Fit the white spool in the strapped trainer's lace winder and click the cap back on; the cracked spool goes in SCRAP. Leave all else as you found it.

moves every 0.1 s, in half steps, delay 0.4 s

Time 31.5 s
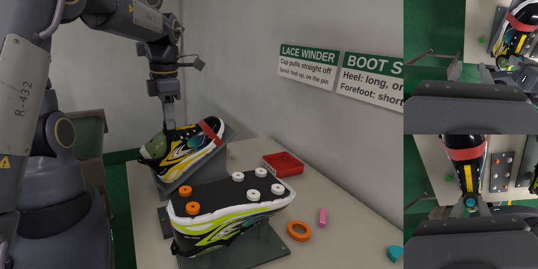C525 R475560397500600500533500406031e452485324 L461541435500600500533500406040e396473393

R499498499501500501500
hold
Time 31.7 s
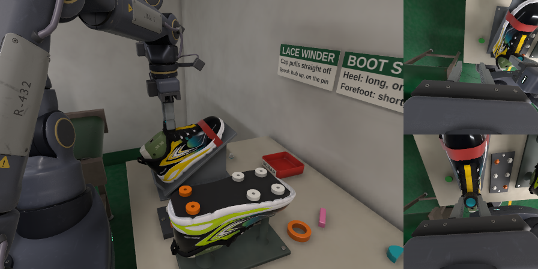C525 R475560397500600500533500406031e452485324 L461541435500600500533500406040e396473393

hold
R499488499e493498499
R499478499
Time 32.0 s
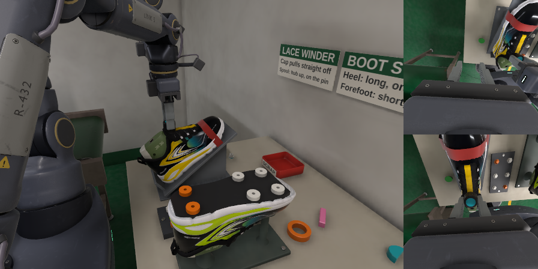C525 R475560397500600500533499406031e452485324 L461541435500600500533500406040e396473393

R497470497
R500470494
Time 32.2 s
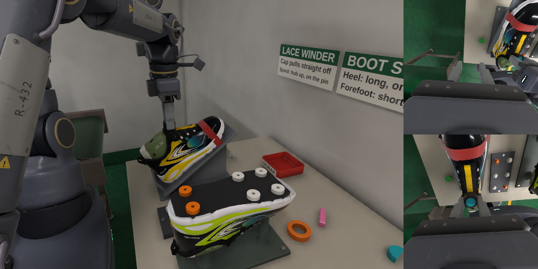C525 R475560397500600499533499406031e452485324 L461541435500600500533500406040e396473393

R504456484
R510448469
